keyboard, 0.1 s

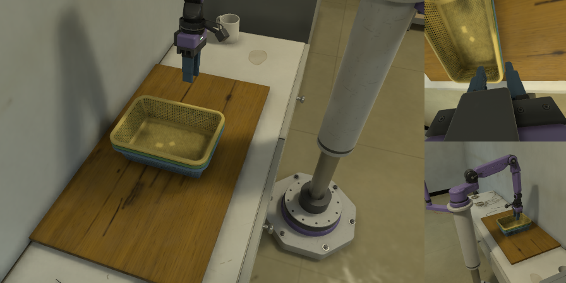R -64 611 796, -8 97 -21, 31 22 92, 36. Camera 833, -1 75 67, 100 1 0

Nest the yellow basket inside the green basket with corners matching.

> d1 r1
